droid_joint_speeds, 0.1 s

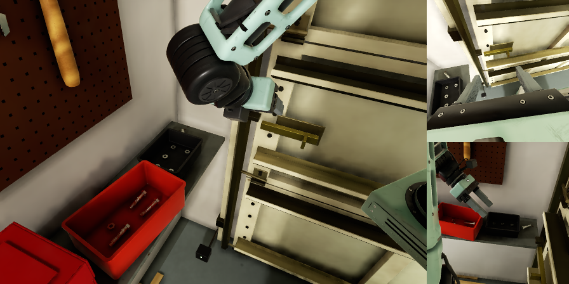R joints -56 22 -1 121 -45 75 -49, 533 59 315, 34 -71 -61, -80 -57 21, 76. Torso joints 628. Camera 170 347 584, 69 -36 -63, -43 -90 6

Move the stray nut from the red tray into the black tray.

[0.10, 0.02, 0.17, -0.14, 0.15, -0.30, -0.49, 0.67, 0.000]
